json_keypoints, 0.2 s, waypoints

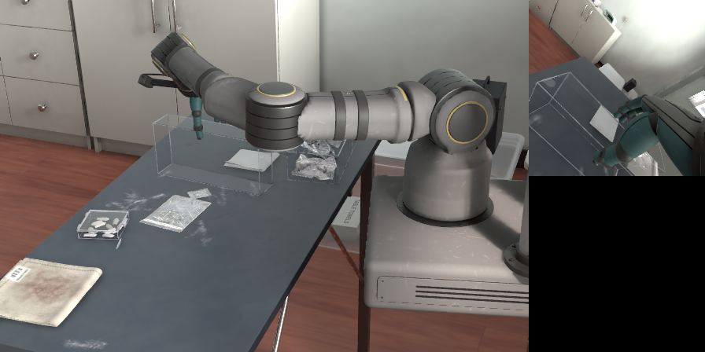R 497 -276 119, -2 -7 -100, -32 -94 7, 60, tips 13 3 105, 18 75 105, 3 76 106. Base. Camera 138 1190 754, 15 -88 -45, -99 -16 -3
{"arm": {"points": [499.7, -267.7, 238.9, 509.8, -238.0, 116.5, 484.1, -313.0, 122.0], "thumb": [13.0, 3.0, 104.8], "index": [17.6, 74.6, 105.5], "middle": [3.4, 75.5, 105.6]}, "base": [0.0, 0.0, 0.000]}

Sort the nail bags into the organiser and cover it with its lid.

{"arm": {"points": [499.7, -269.2, 237.7, 506.2, -249.8, 116.2, 488.0, -302.5, 119.6], "thumb": [13.0, 11.9, 104.3], "index": [17.6, 67.9, 105.0], "middle": [3.4, 68.1, 105.3]}}
